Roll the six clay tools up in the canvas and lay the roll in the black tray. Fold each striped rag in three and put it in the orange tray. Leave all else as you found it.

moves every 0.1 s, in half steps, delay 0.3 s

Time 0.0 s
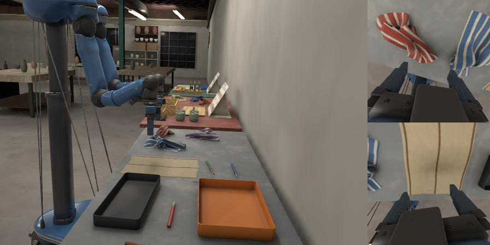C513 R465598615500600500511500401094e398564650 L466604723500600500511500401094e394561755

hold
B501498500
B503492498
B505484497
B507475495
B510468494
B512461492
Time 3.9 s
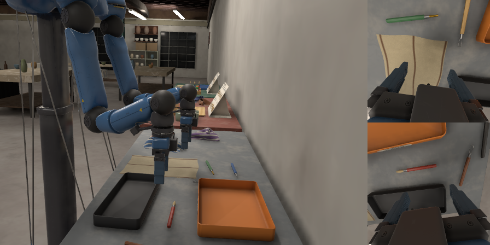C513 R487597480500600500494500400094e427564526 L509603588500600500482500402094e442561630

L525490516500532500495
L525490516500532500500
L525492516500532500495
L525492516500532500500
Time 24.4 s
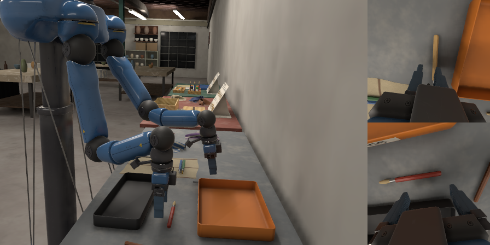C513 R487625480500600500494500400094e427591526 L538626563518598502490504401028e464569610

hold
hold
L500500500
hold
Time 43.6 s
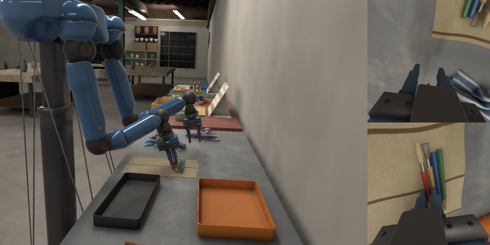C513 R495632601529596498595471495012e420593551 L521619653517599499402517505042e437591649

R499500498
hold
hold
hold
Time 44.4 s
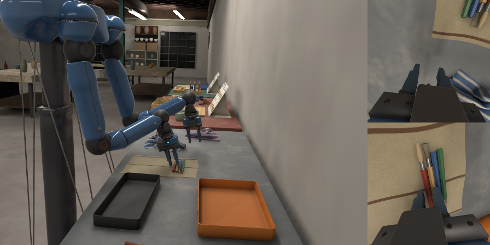C513 R495632601529596499596471494022e419593551 L521619653517599499402517505042e437591649

R500462434504522500500
R501486415505530502500
R502498408505532502500
R502500408505532502503
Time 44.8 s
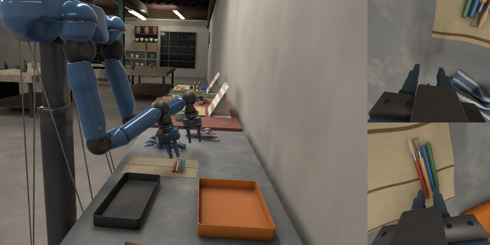C513 R496622597529596498595471489022e420593551 L521619653517599499402517505042e437591649

R502502408505532502500
R502500408504532500500
R502500408506532499500
R503500409507532501500
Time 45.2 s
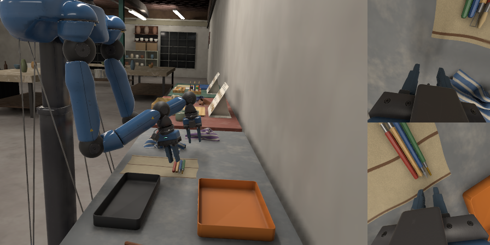C513 R496620575527596496589474462022e415594544 L521619653517599499402517505042e437591649

R502500408505532502500
R502500408503532501500
R503500409504534500500
R503500409505532502503
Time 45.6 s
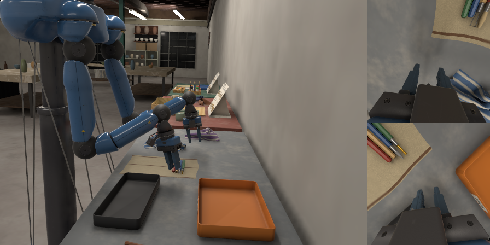C513 R496620554525597495577477441025e410594541 L521619653517599499402517505042e437591649

R502498408505532502500
R502498408504532500500
R503500409504532500500
R503500409505532502500
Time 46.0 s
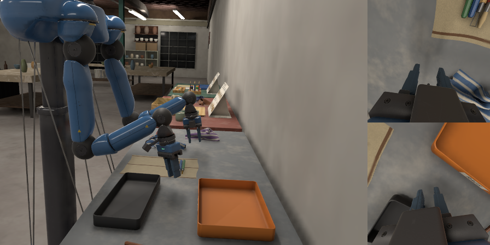C513 R497620533523597493560481422025e410594540 L521619653517599499402517505042e437591649

R500500409505532502500
R496502406505532502500
R489504406505532502500
R482506405504530503500
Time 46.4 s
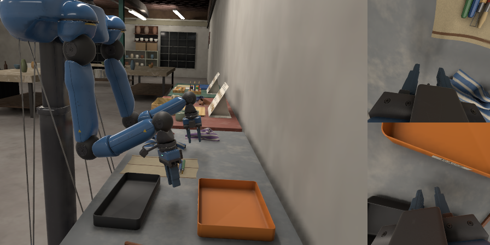C513 R497620513521598493539485409028e414594539 L521619653517599499402517505042e437591649

R477506405504528503500
R475508404505526502503
R475508404505526502500
R476508406505526504500
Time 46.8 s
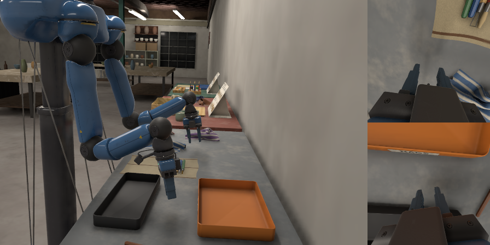C513 R494621492517598493516490402028e419593534 L521619653517599499402517505042e437591649

R474508407505526504500
R474508407504526503500
R476508411504526503500
R477506417504524503500
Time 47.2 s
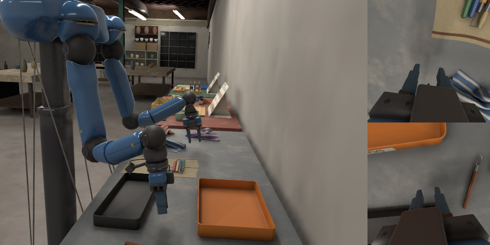C513 R489623471514599495496495400030e424592526 L521619653517599499402517505042e437591649

R480506427504522503500
R483504441504518503500
R487502457503512501500
R492502470500508500500
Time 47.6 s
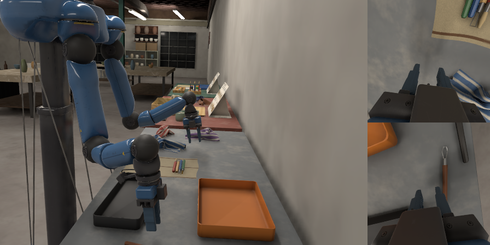C513 R483625451511599496477499403031e428588515 L521619653517599499402517505042e437591649

R496500484500504500500
hold
hold
hold
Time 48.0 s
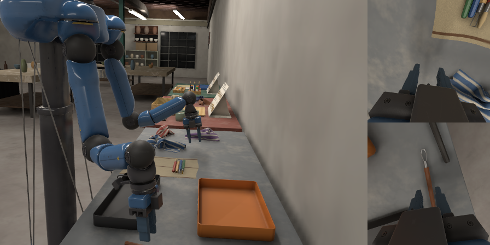C513 R481626442510599497469500405031e430585508 L521619653517599499402517505042e437591649

hold
R500508500
R500518500
R500526500
R500530500
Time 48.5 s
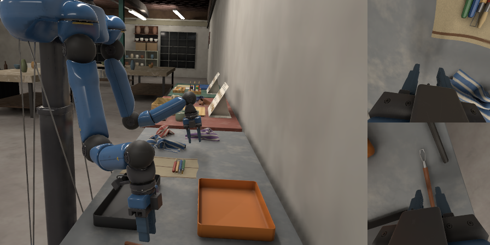C513 R481626442510599497469500405031e430585508 L521619653517599499402517505042e437591649

R500530500
R500524500
R500518500
R499512498
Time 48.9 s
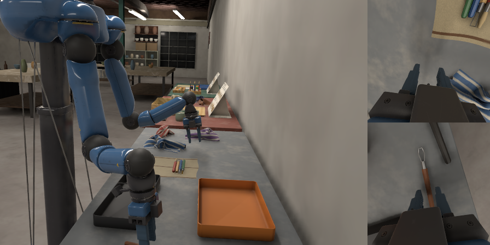C513 R481632442510599497469500405031e430586508 L521619653517599499402517505042e437591649

hold
hold
R500500500500500500496
hold
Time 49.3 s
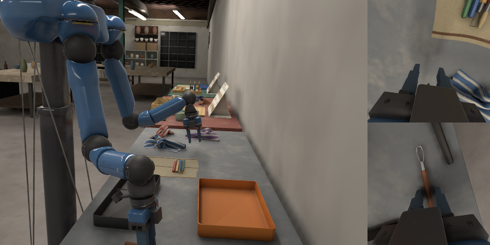C513 R481636442510599497469500405031e429586509 L521619653517599499402517505042e437591649

hold
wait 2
R500498500500500500496
hold
R500500500500500500496
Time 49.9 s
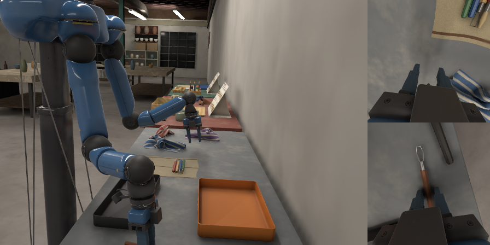C513 R481636442510599497469500405027e429586509 L521619653517599499402517505042e437591649

hold
R500500500500500500496
hold
R500498500500500500496
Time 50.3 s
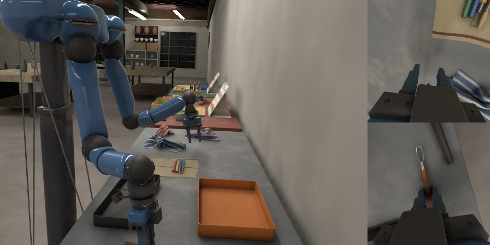C513 R481636442510599497469500405019e430586509 L521619653517599499402517505042e437591649

hold
R500500500500500500497
hold
R498500501500500500497
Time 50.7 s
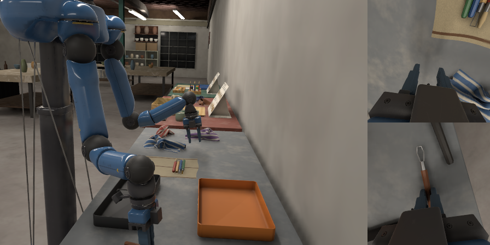C513 R481636442510599497469500405012e430586509 L521619653517599499402517505042e437591649

hold
hold
R500498500
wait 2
R500482500500496500500
R501462502497492499500
R502442504496486497500
R500432512496480497500
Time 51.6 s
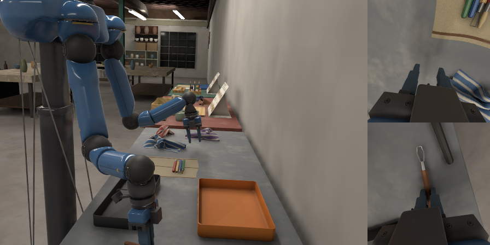C513 R481635442510599497469500405012e430586509 L521619653517599499402517505042e437591649

R502440533496474497500
R504460562496472497500
R505480579496472497500
R506496586496472497500
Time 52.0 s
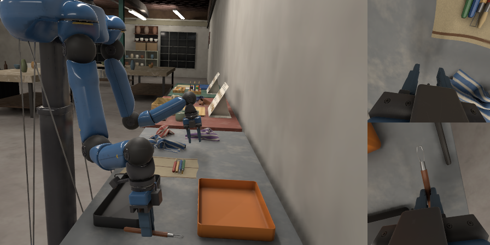C513 R481622444512599496482498402012e430586509 L521619653517599499402517505042e437591649

R507504587496472497500
R506504590496474497500
R506504590496474497500
R505504588498472496500
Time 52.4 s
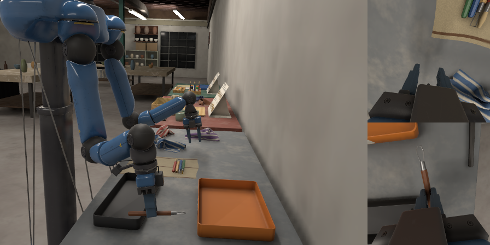C513 R482619461515599495503495400012e426590519 L521619653517599499402517505042e437591649

R507502587498472496500
R507502587496474497500
R505504588496474497500
R505504588496474497500
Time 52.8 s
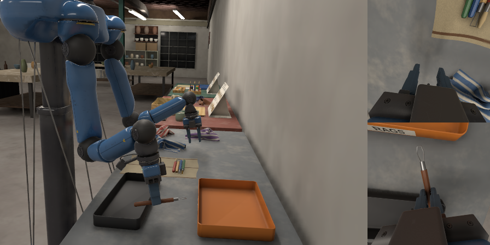C513 R484620481518598496524491403012e418593531 L521619653517599499402517505042e437591649

R505502588498474496500
R505502588498472496500
R506504590496472497500
R508504589496474497500
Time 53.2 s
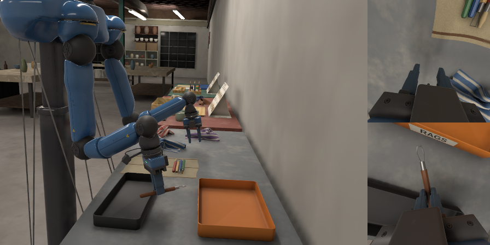C513 R485620501521598496543487410012e410594539 L521619653517599499402517505042e437591649

R507502587498474496500
R505502588498472496500
R506502590496472497500
R506502590496474497500
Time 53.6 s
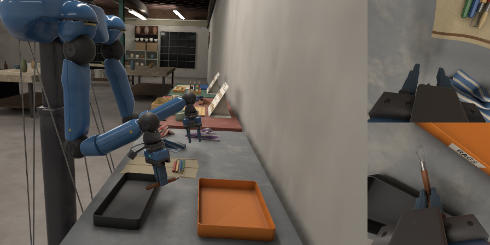C513 R487621521524597498560484422012e402594542 L521619653517599499402517505042e437591649

R508502589498474496500
R508504589498474496500
R508504589498474496500
R508502589498472496500
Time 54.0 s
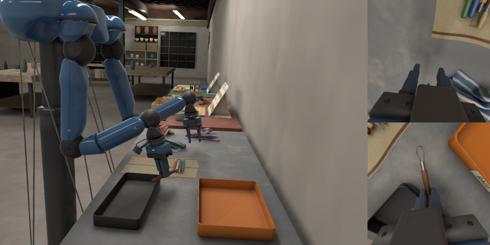C513 R488621541526597500575480437012e398594541 L521619653517599499402517505042e437591649

R508502589496472497500
R506502590496474497500
R507502592498474496500
R508502589496472497500
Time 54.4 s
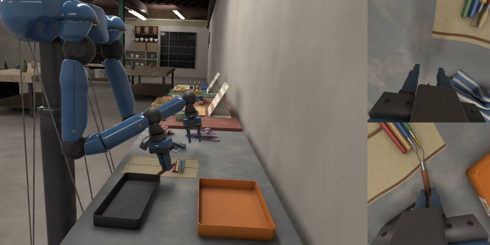C513 R489622561528596502586476454012e400594538 L521619653517599499402517505042e437591649

R508502589496472497500
R506504590498474496500
R506506586499476498500
R506512577497476499500
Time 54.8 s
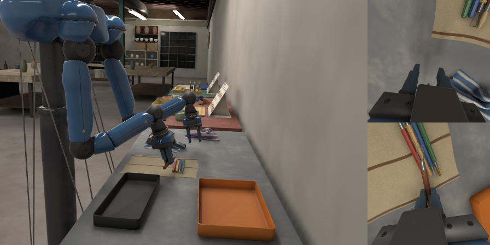C513 R491623581529596505593473474012e407594540 L521619653517599499402517505042e437591649

R503524555497482499500
R501536531499490498500
R500534512
R498526501
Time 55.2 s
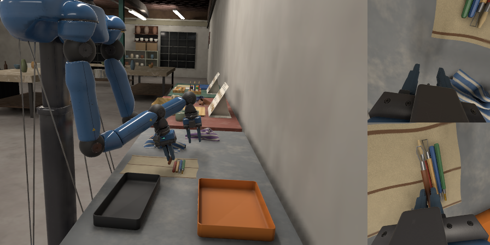C513 R492625599530595508595471492012e415594546 L521619653517599499402517505042e437591649

R499514498
R500504500500500500510
R500500500 L500500500
hold
